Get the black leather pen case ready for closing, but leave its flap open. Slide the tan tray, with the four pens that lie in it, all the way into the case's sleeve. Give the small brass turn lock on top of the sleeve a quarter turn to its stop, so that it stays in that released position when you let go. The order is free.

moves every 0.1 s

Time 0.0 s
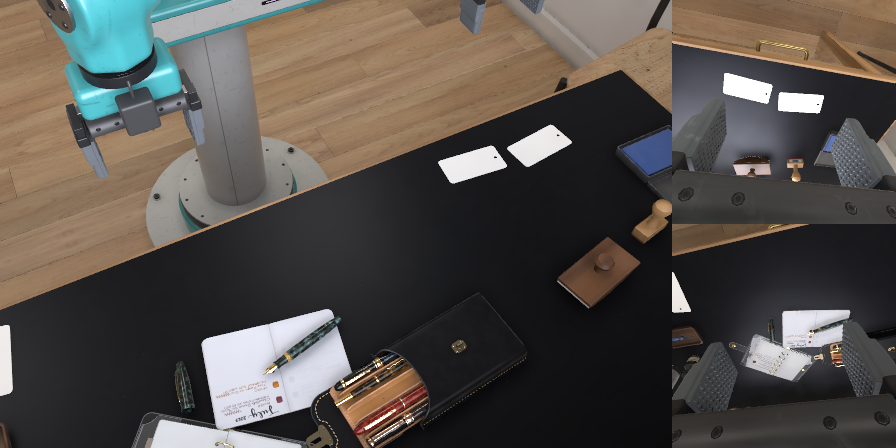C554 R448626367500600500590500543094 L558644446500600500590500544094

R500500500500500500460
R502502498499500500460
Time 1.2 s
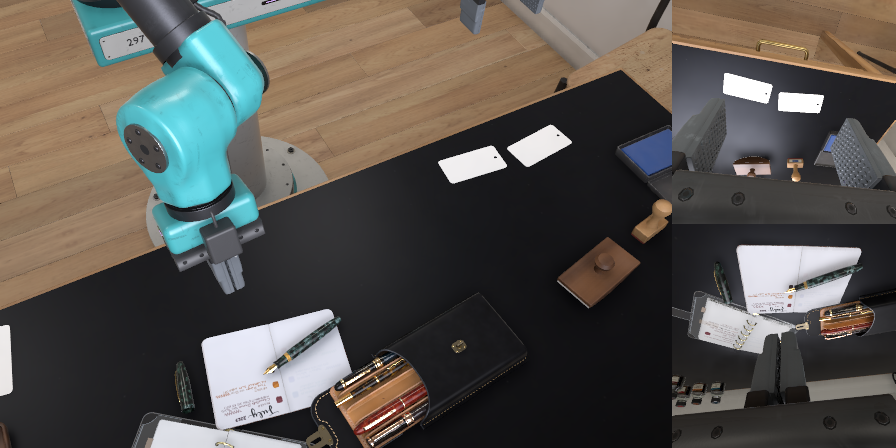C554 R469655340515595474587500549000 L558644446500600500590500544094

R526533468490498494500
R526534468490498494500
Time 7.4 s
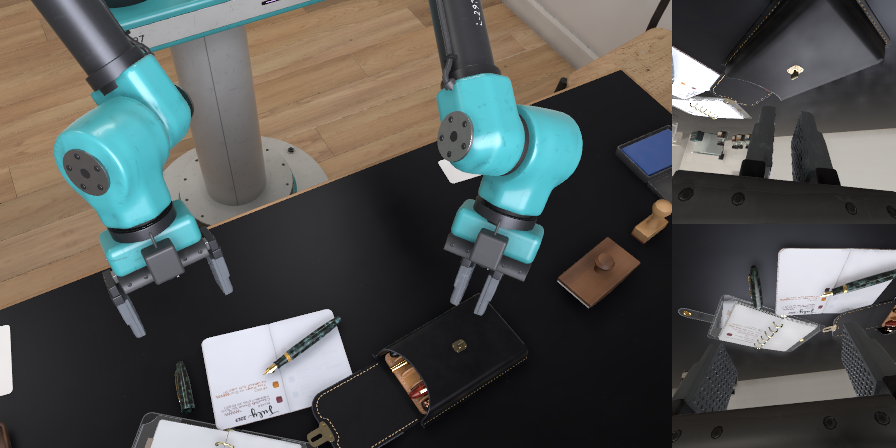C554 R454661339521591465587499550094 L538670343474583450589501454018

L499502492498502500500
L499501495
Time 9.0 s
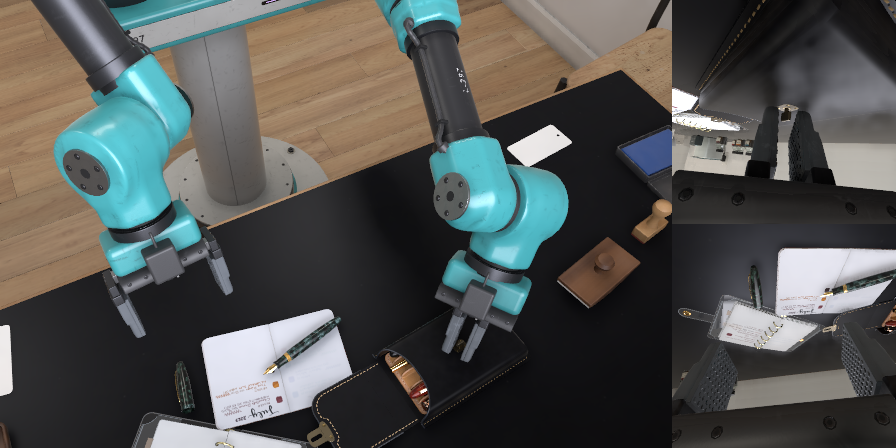C554 R454661339521591465587499550094 L536685335471580447588500452013

hold
L500500500500500500487
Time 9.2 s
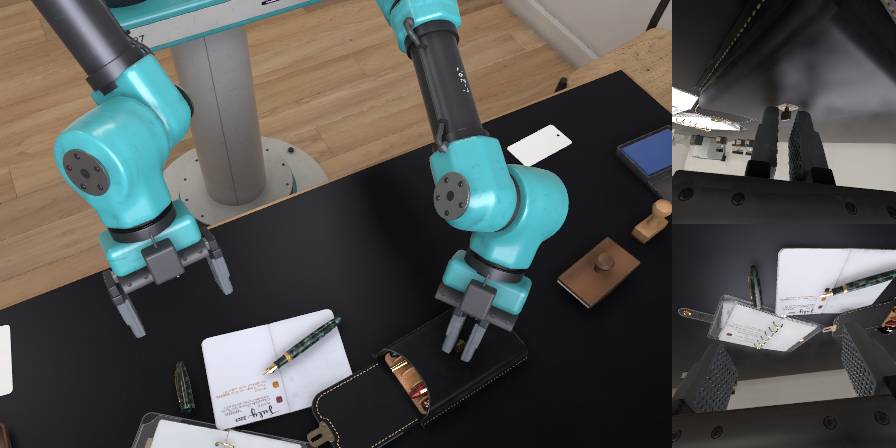C554 R454661339521591465587499550094 L536685335471580447588500452009

hold
hold
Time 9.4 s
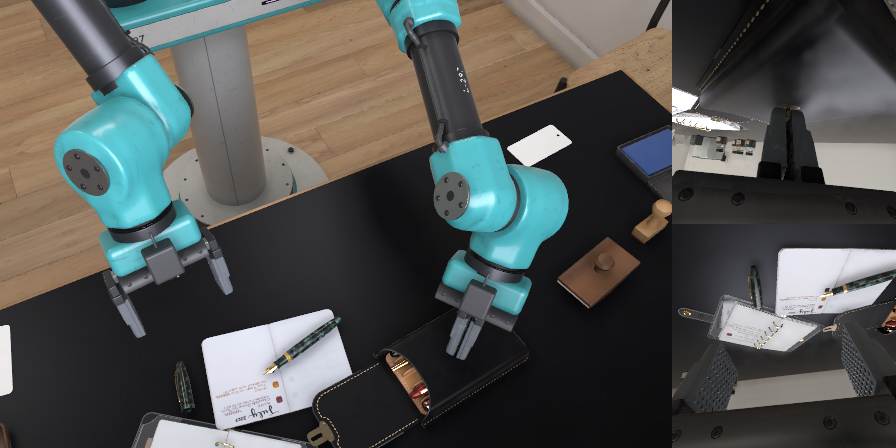C554 R454661339521591465587499550094 L536685335471580447588500452002

hold
L500500500500499500500
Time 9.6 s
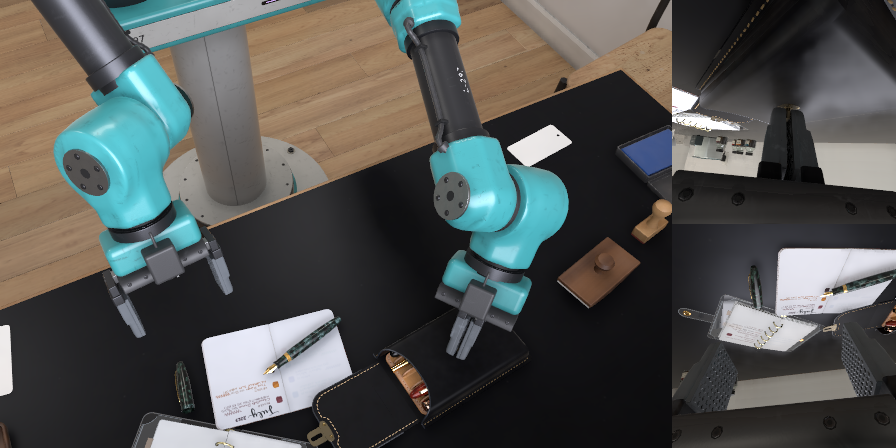C554 R454661339521591465587499550094 L536685335471580447588500452002

L500500499500494500500
L501500499500488500500
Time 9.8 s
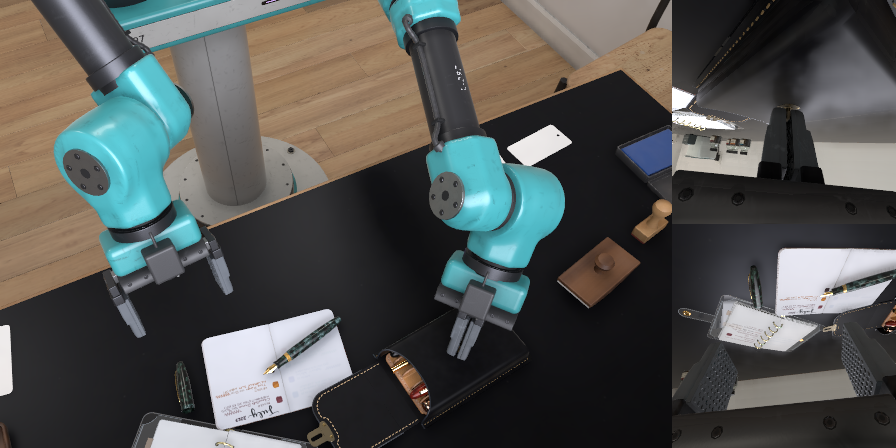C554 R454661339521591465587499550094 L536685335475580446591500458002

L502500500500485500500
L502500500500483500500
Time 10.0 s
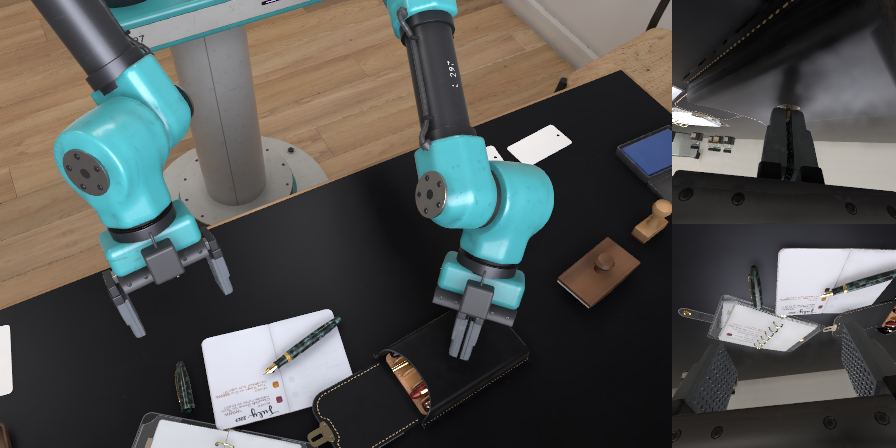C554 R454661339521591465587499550094 L537685335481580443595500469002

L502501500500482500500
L501501500500482500500
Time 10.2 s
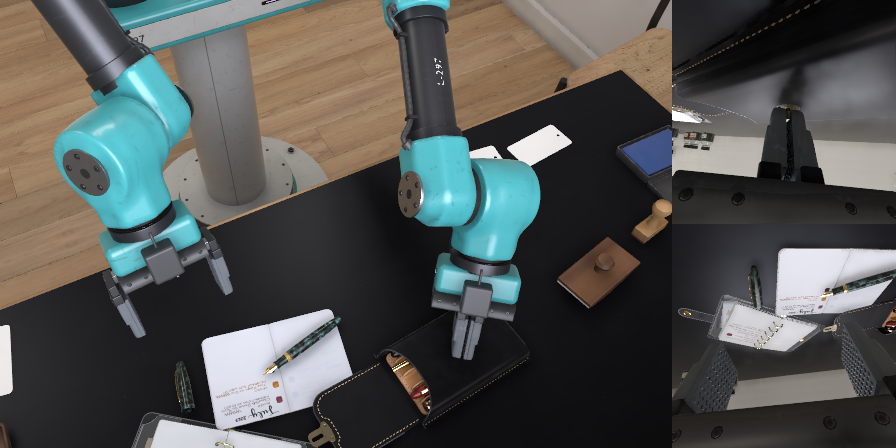C554 R454661339521591465587499550094 L538685335490580441598500482002

L501501500500483500500
L502501500500483500500
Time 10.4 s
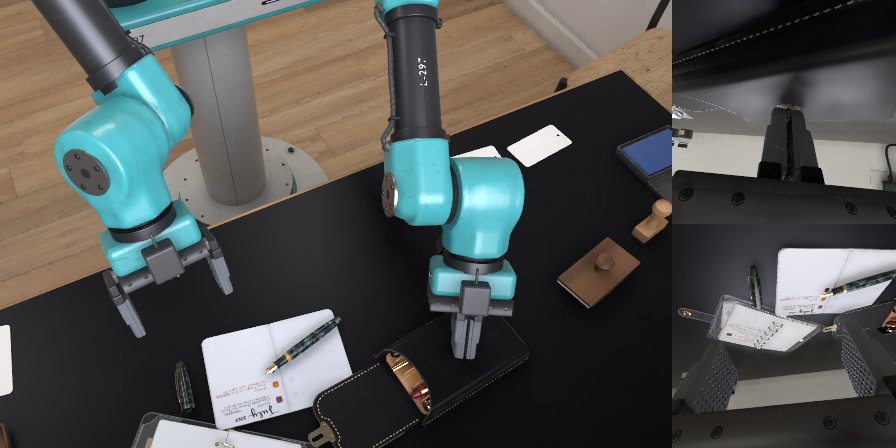C554 R454661339521591465587499550094 L538685335497580440600500495002

L502501500500484500500
L501501500500485500500
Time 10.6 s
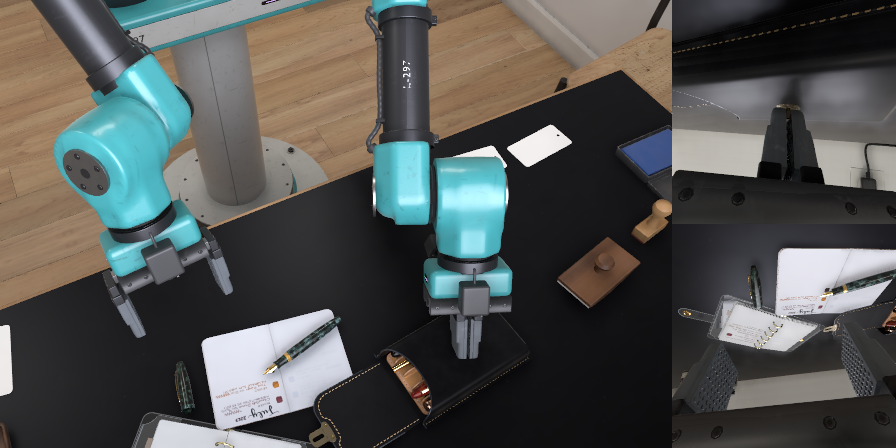C554 R454661339521591465587499550094 L538685335504580440600500507002

L501501500500485500500
L501501500500485501500
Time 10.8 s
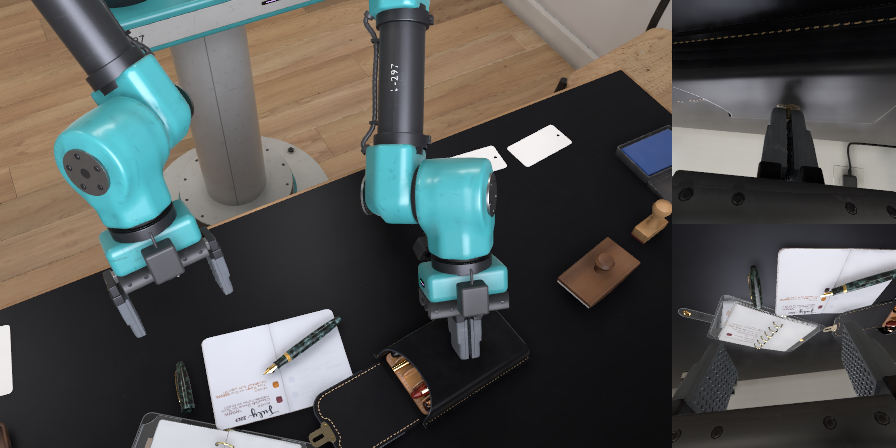C554 R454661339521591465587499550094 L539684335511580441598500518002

L501501501500485501500
L501501501500484500500
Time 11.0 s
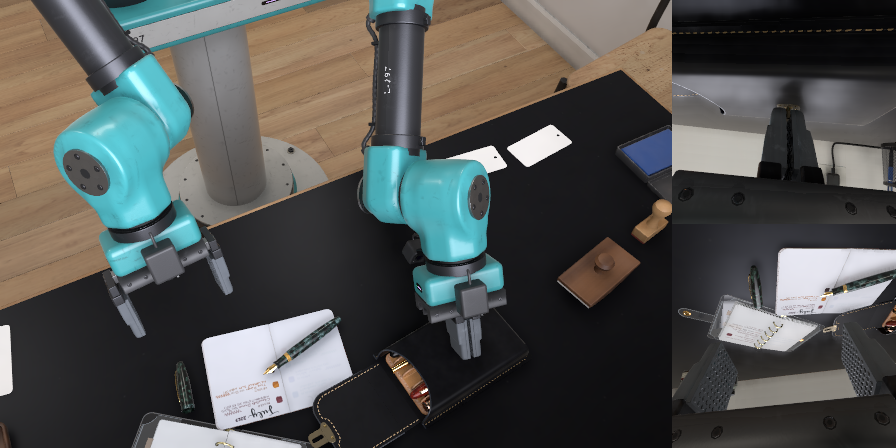C554 R454661339521591465587499550094 L539684335518580442596500529002

L501500501500483500500
L501500501500483500500
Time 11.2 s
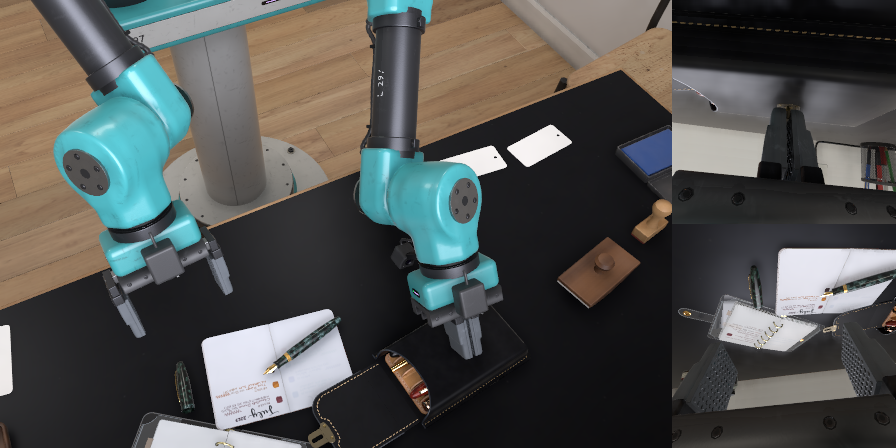C554 R454661339521591465587499549094 L539684335525580445591500542002

L502500500500484500500
L501500500500487500500
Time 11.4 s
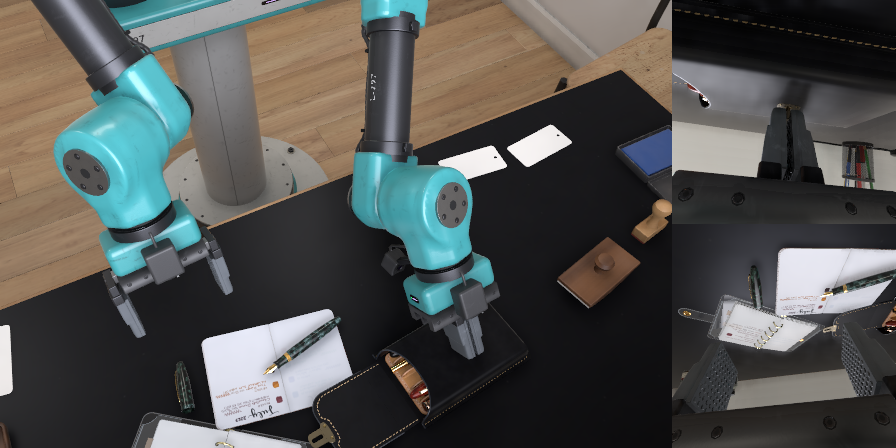C554 R454661339521591465587499550094 L539684335531580448586500552002

L501500500500491500500
L500500500500495500500
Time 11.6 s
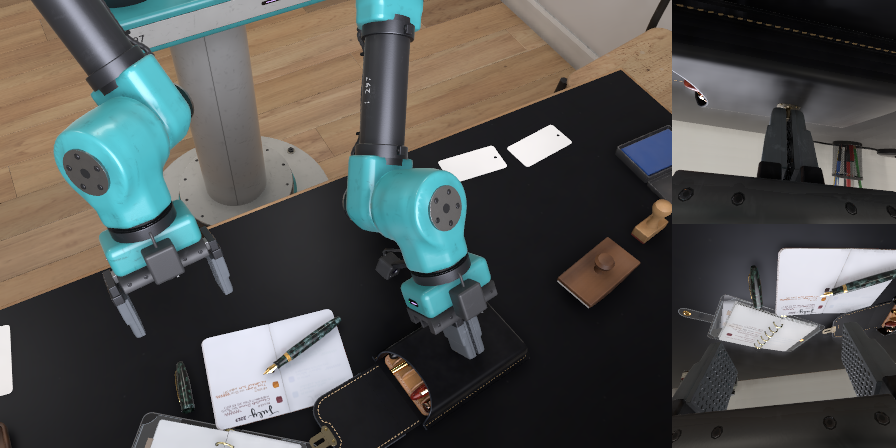C554 R454661339521591465587499550094 L539684335534580450583500556002

hold
hold
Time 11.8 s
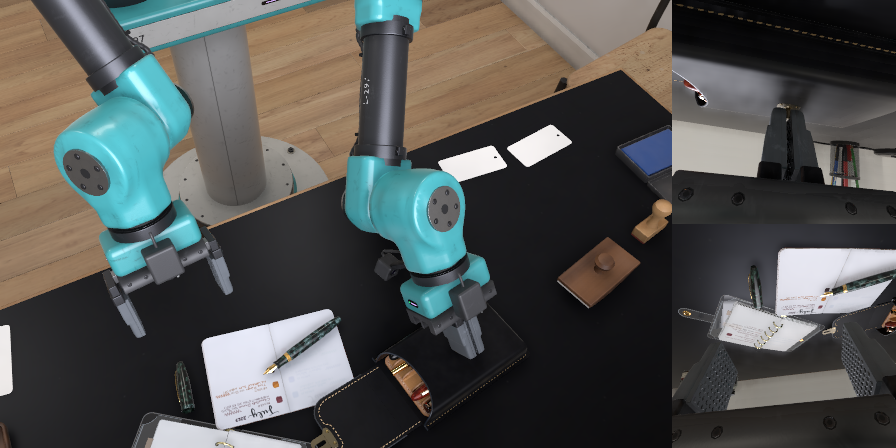C554 R454661339521591465587499550094 L539684335535580450582500557002

L500500499500496500500
L499500499500492500500
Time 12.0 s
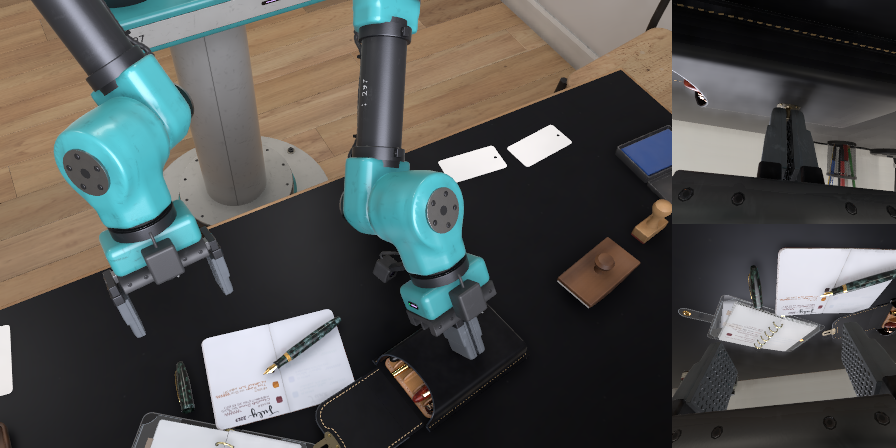C554 R454661339521591465587499550094 L539684335536580452580500560002

L496500498499489499500
L495499497499487499500
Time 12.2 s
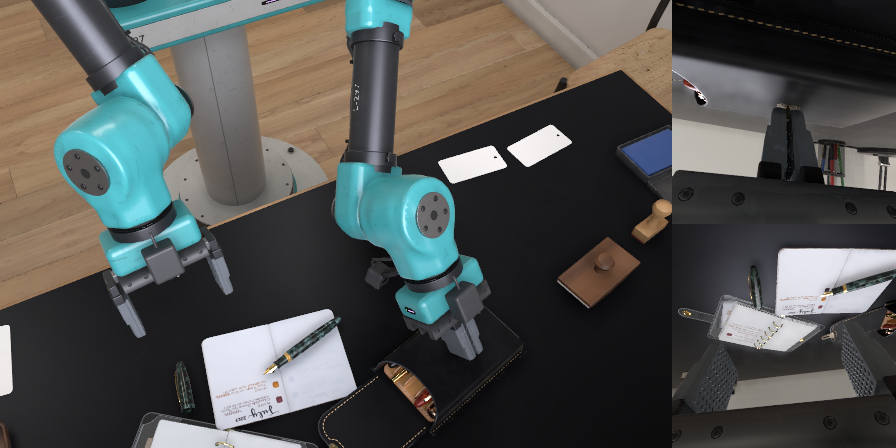C554 R454661339521591465587499550094 L539684335541579455574500567002

L493499495499487499500
L492500494499488499500
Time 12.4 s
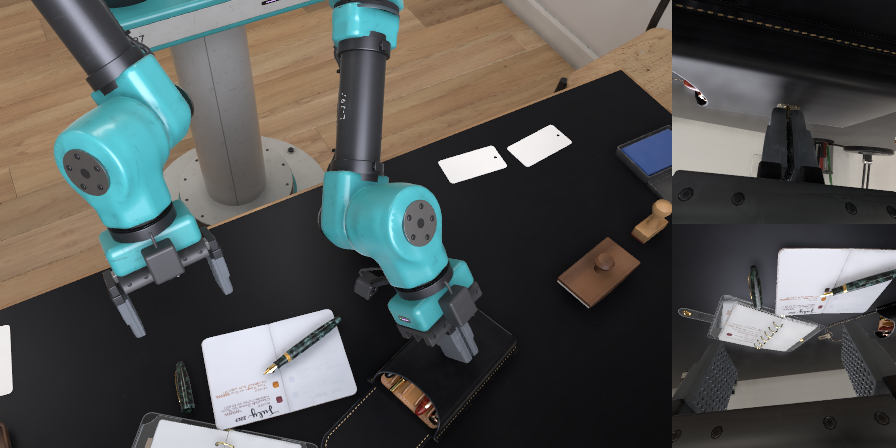C554 R454661339521591465587499549094 L537684334545579459567500574002

L491500493499490499500
L490500493499493498500
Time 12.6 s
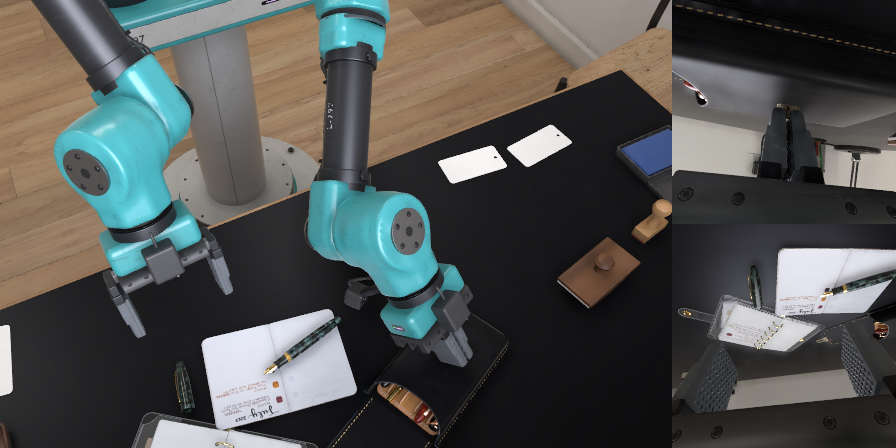C554 R454661339521591465587499550094 L535684332549578462562500578002

L490500493499495498500
L492500494499496499500
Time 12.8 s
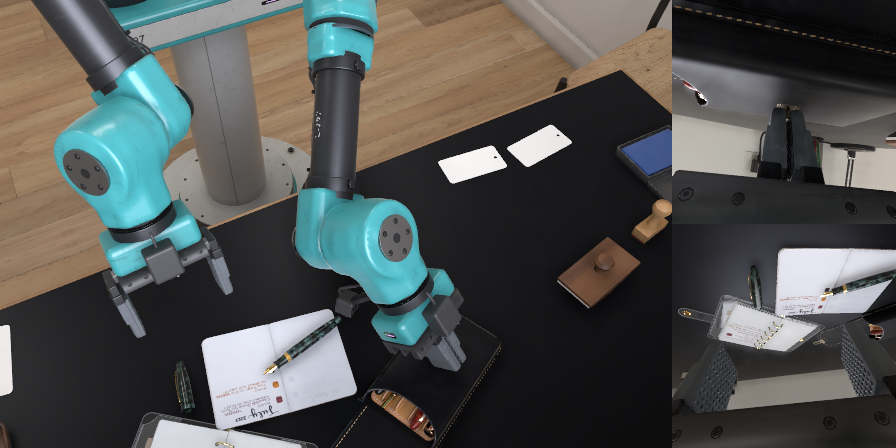C554 R454661339521591465587499550094 L533684331551578463559500580002

L495500496
hold
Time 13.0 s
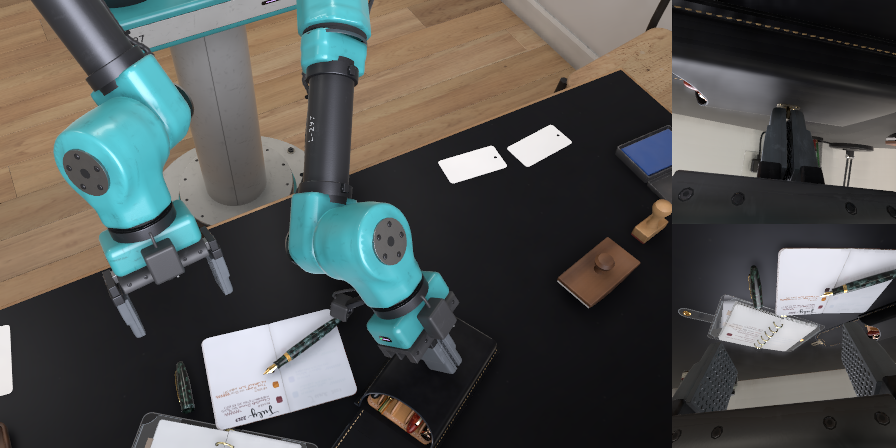C554 R454661339521591465587499550094 L532684331551578463559500581002

hold
L500500500499500499516
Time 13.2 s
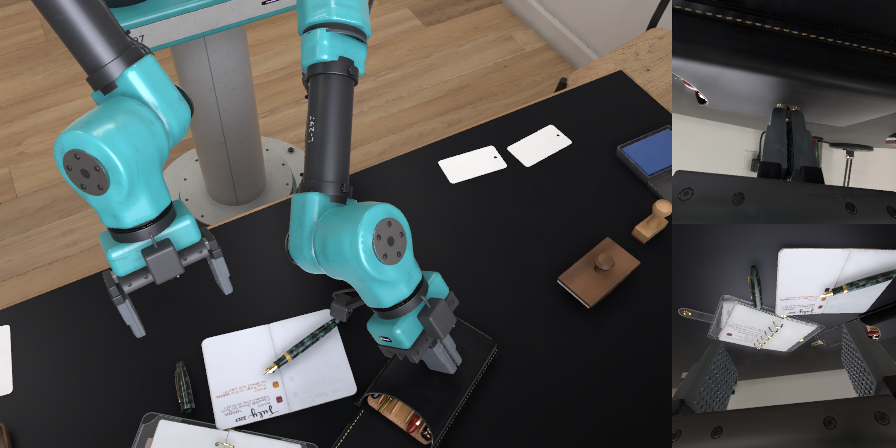C554 R454661339521591465587499550094 L532684331551577463559500581002

hold
hold
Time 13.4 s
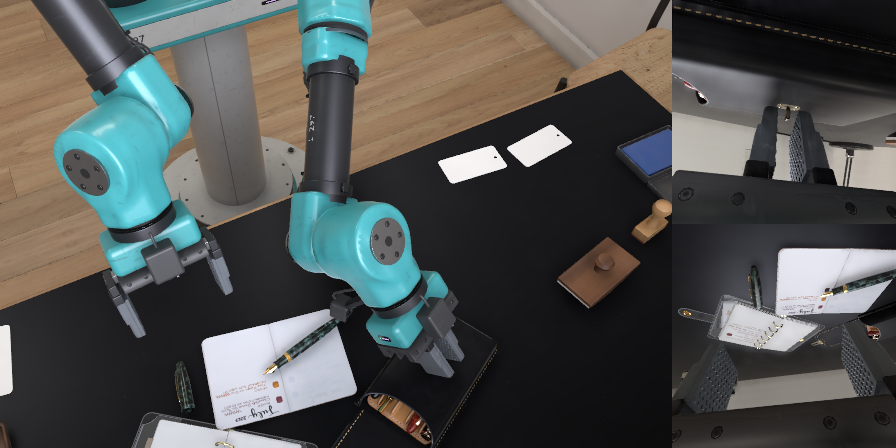C554 R454661339521591465587499550094 L532684331552577463559500581018

hold
L500499500
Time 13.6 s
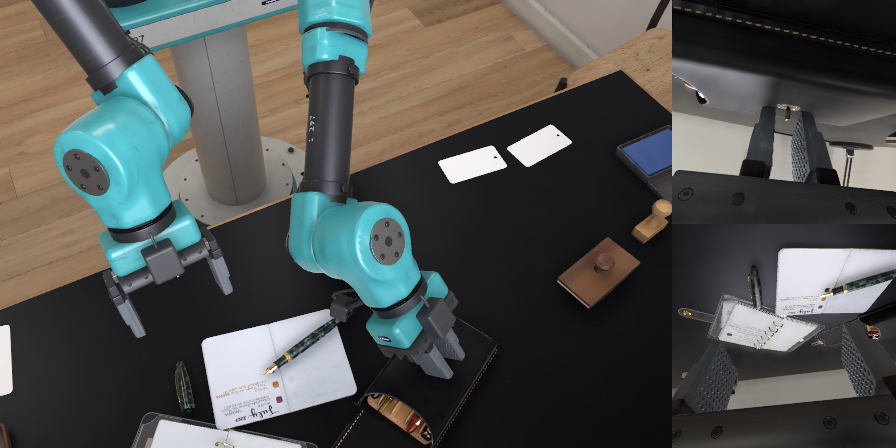C554 R454661339521591465587499550094 L532684331552577463559500581018

L500489501
L499478503501500501540
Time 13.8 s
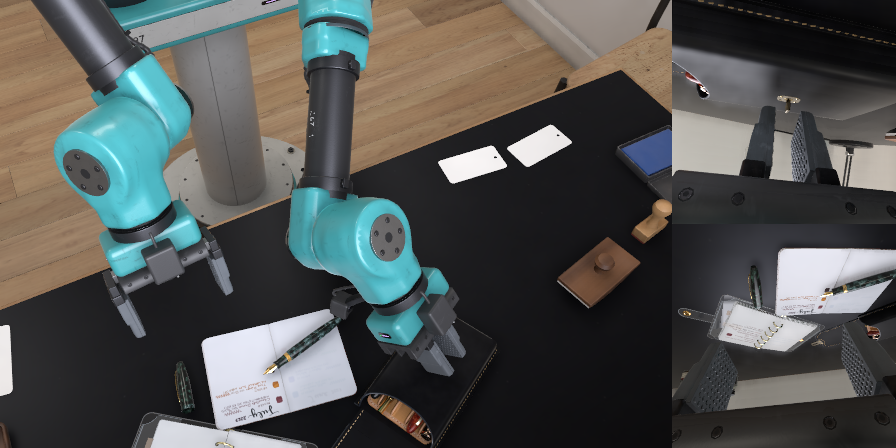C554 R454661339521591465587499550094 L532681331552577463559500581018

L497471513503502503540
L496470525505504504540
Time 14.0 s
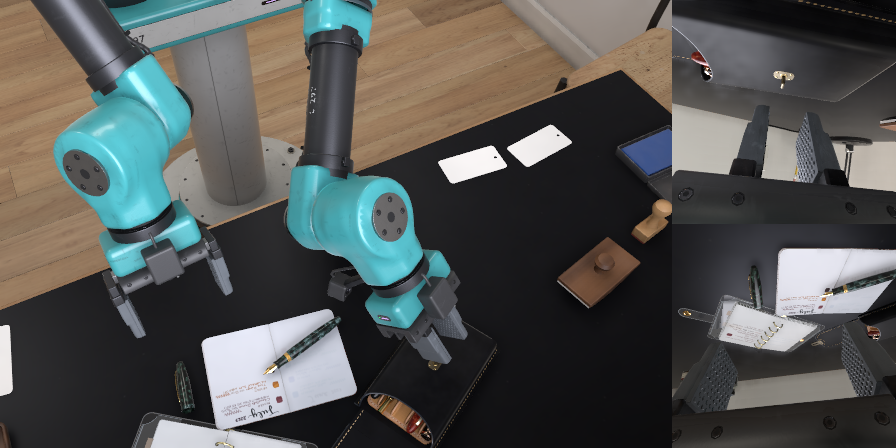C554 R454661339521591465587499550094 L531675334549579464560499580032

L495468534506505505540
L493469537507506506540
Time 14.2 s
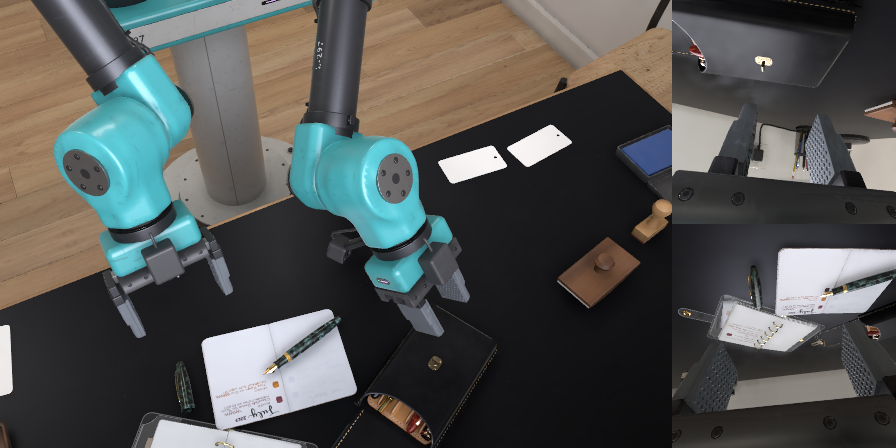C554 R454661339521591465587499550094 L530668342545582465564498577050

L493469537507506506540
L494472534506505505540
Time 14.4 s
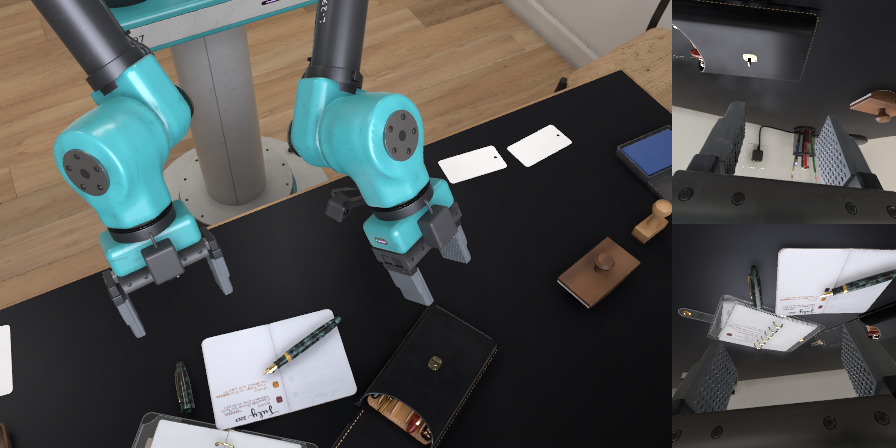C554 R454661339521591465587499550094 L528661350540586467567497574068

L495479526505504504500
L497488516504502503500
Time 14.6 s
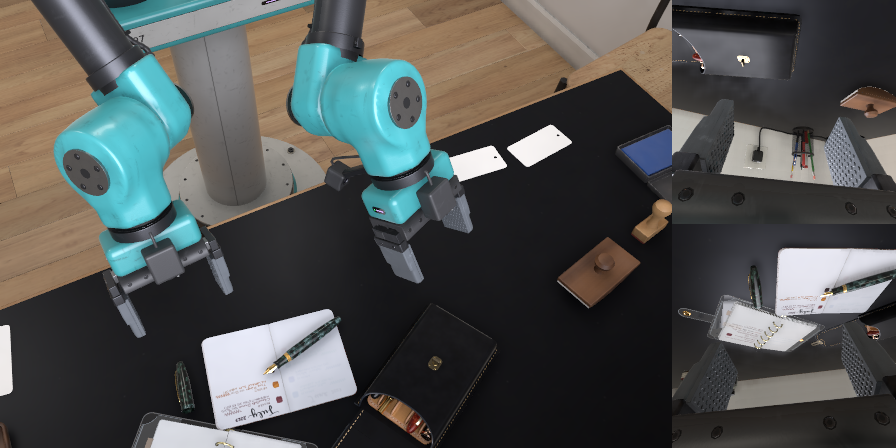C554 R454661339521591465587499550094 L527657355537588469569497572086

L499495507
hold
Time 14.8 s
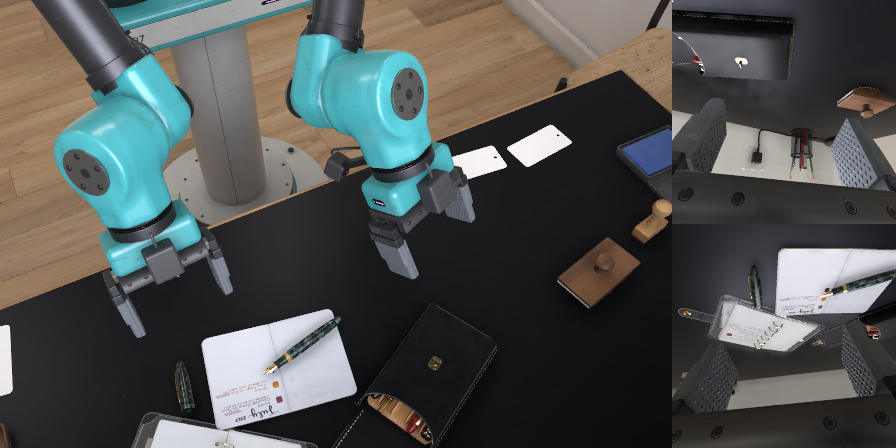C554 R454661339521591465587499550094 L527656356536588470569496572094

hold
hold
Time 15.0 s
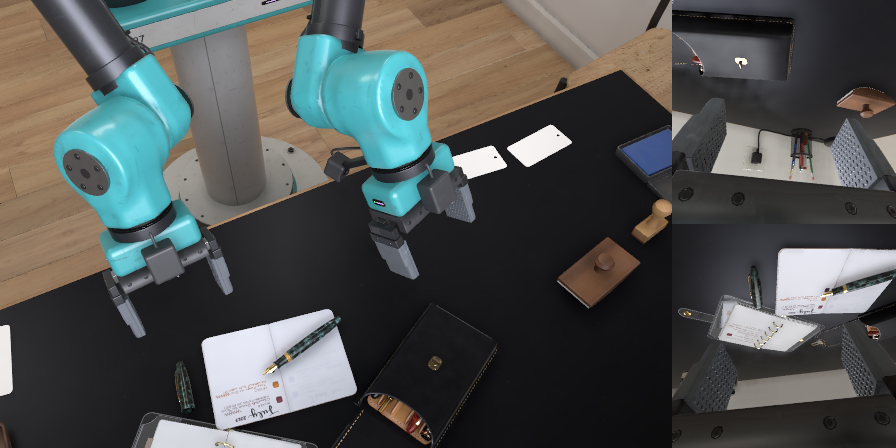C554 R454661339521591465587499550094 L527656356536588470569496572094

hold
hold
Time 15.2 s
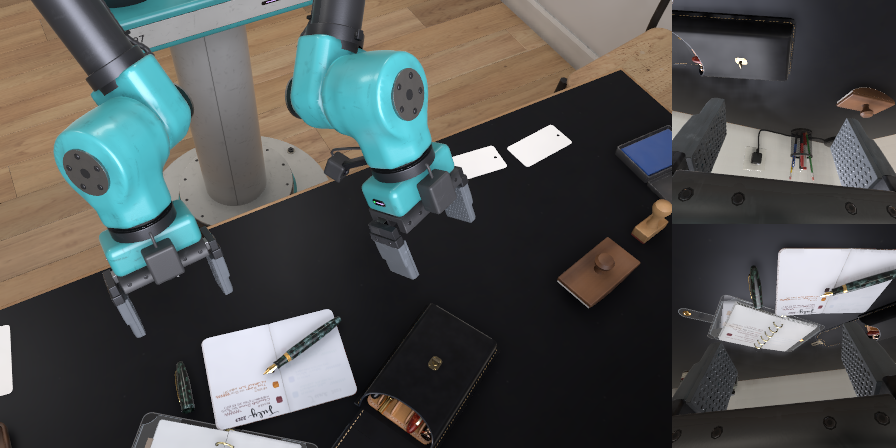C554 R454661339521591465587499550094 L527656356536588470569496572094

hold
hold
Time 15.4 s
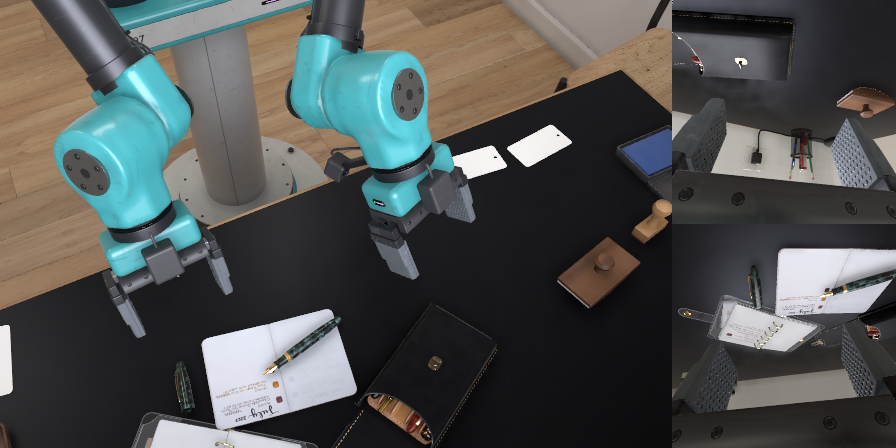C554 R454661339521591465587499550094 L527656356536588470569496572094

hold
hold
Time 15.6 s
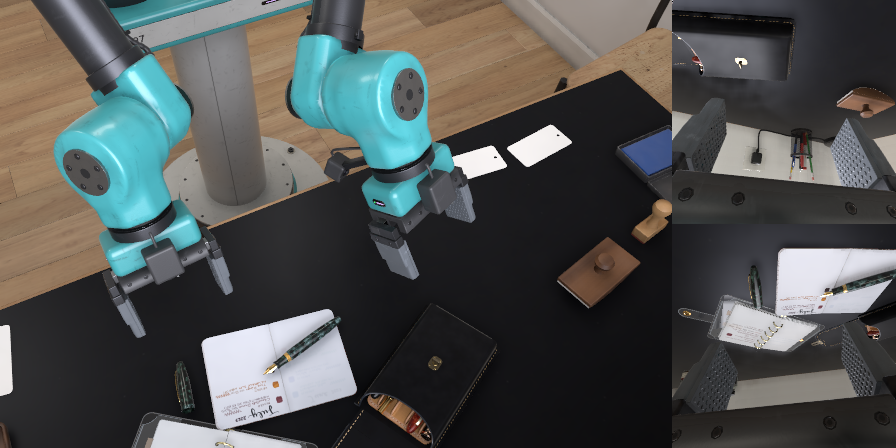C554 R454661339521591465587499550094 L527656356536588470569496572094

hold
hold
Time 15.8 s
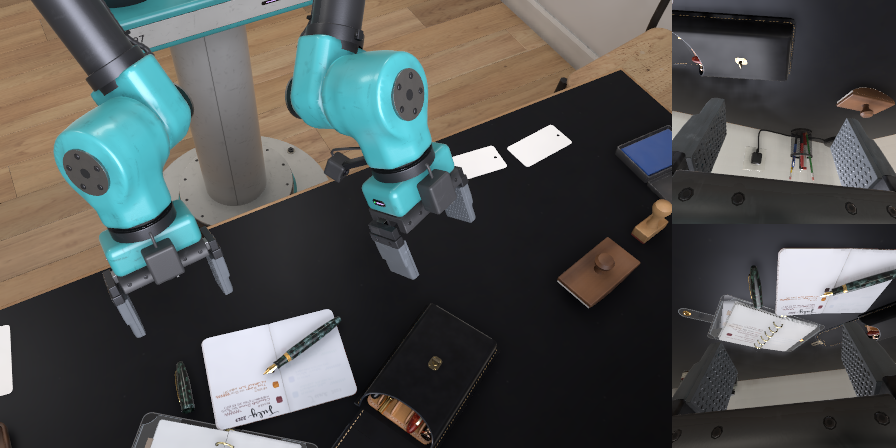C554 R454661339521591465587499550094 L527656356536588470569496572094

hold
hold
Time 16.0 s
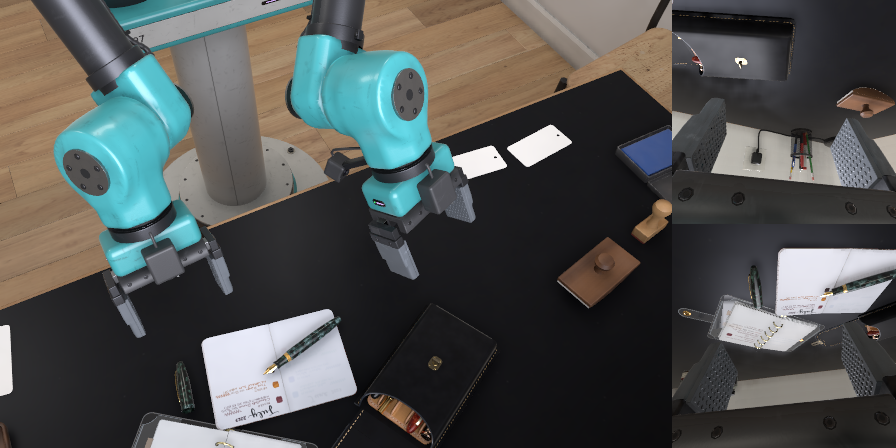C554 R454661339521591465587499550094 L527656356536588470569496572094

hold
hold
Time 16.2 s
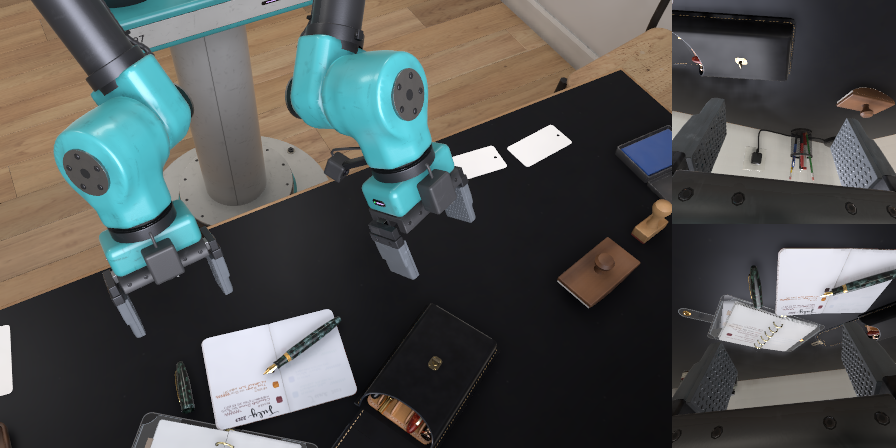C554 R454661339521591465587499550094 L527656356536588470569496572094

done
